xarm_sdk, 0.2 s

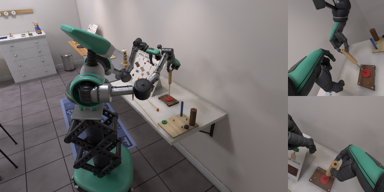R 578 144 279, -17 28 -95, 86 51 0, 9, tips 16 30 124, 16 64 125, 7 45 63, -10 43 56, -22 42 51. L 497 223 307, 31 -8 -95, -86 40 -31, 43, tips 15 -7 120, 15 -87 121, 6 -43 75, -10 -40 66, -21 -39 60. Base. Camera 295 -1117 840, 5 85 -52, 100 -9 -4
right.set_servo_cartesian([578.1, 143.8, 279.0, -179.7, -18.9, 120.5])
right.set_gripper_position(81)
right.move_thumb(15.7, 30.3, 123.9)
right.move_index(15.6, 64.1, 124.7)
right.move_middle(6.7, 44.7, 62.5)
right.move_ring(-10.0, 43.2, 55.8)
right.move_little(-22.0, 41.7, 50.9)
left.set_servo_cartesian([497.2, 223.3, 306.9, -161.8, 3.1, -113.6])
left.set_gripper_position(385)
left.move_thumb(15.4, -6.8, 120.2)
left.move_index(15.3, -87.0, 120.7)
left.move_middle(6.3, -43.5, 74.8)
left.move_ring(-9.8, -40.2, 66.0)
left.move_little(-20.7, -39.0, 59.6)
base.move(0.0, 0.0, 0.0)

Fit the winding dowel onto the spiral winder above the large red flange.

right.set_servo_cartesian([578.4, 143.9, 274.5, -179.7, -19.0, 120.5])
right.set_gripper_position(0)
right.move_thumb(17.2, 46.3, 118.9)
right.move_index(17.4, 49.3, 119.5)
right.move_middle(6.7, 44.8, 62.6)
right.move_ring(-10.1, 43.4, 55.7)
right.move_little(-21.3, 40.9, 51.3)
left.set_servo_cartesian([497.1, 223.1, 307.0, -161.8, 3.1, -113.6])
left.set_gripper_position(389)
left.move_thumb(15.7, -6.4, 119.9)
left.move_index(15.3, -87.9, 120.7)
left.move_middle(6.1, -43.5, 75.2)
left.move_ring(-9.9, -39.7, 66.1)
left.move_little(-20.3, -39.0, 59.7)
base.move(0.0, -0.1, 0.0)
